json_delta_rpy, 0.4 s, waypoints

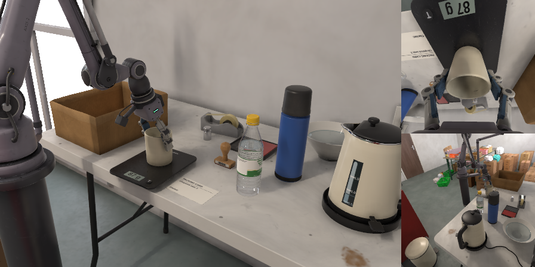R 312 239 84, 23 18 -96, -61 80 0, 78. Camera 314 -720 535, 11 91 -41, 99 -12 1

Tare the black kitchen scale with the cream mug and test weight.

{"arm": {"position": {"x": -1.1, "y": -0.8, "z": 3.0}, "grip": 0.95}}
